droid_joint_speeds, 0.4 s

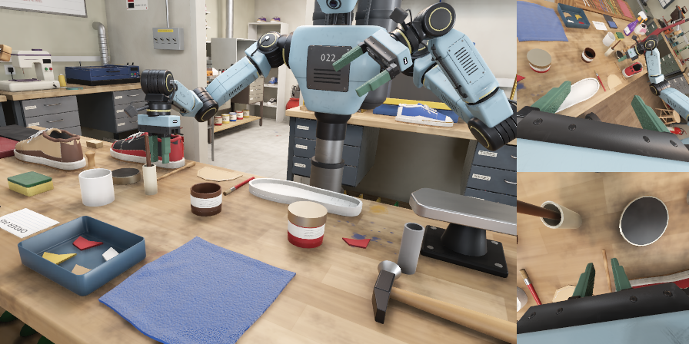R joints 40 35 -22 88 -133 106 16, 511 -331 63, 11 7 -99, 6 -100 -6, 30. L joints 41 45 -12 137 -95 85 35, 370 142 309, 39 -71 -59, -63 -67 39, 110. Torso joints 344. Camera 1188 357 359, -83 -45 -33, -49 87 3

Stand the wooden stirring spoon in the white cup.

[0.18, 0.04, -0.40, -0.30, 0.12, -0.05, 0.17, 0.73, 0.01, 0.00, 0.00, 0.00, 0.00, 0.00, 0.00, 0.00, -0.001]
